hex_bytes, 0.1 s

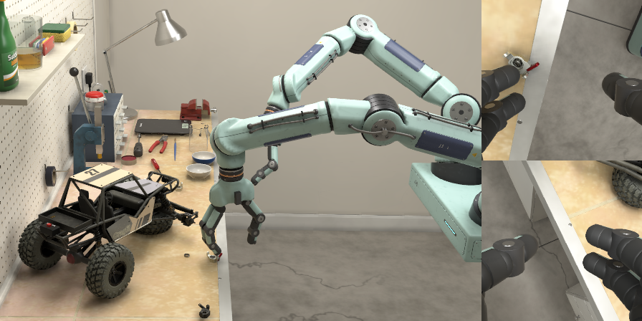R 46 722 1781, -40 79 -47, -88 -19 43, 45, tips 0 -35 177, 15 32 178, -15 33 178. L 16 803 1516, 6 100 1, 92 -6 38, 78, tips 0 51 176, 15 -50 178, -15 -49 178. Camera 860, 2 36 93, 100 -4 0

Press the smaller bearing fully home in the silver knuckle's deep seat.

800800800800800800B3B80080080080080080080080080080480B7FC8057F57AC7CA800800800800800800800800800
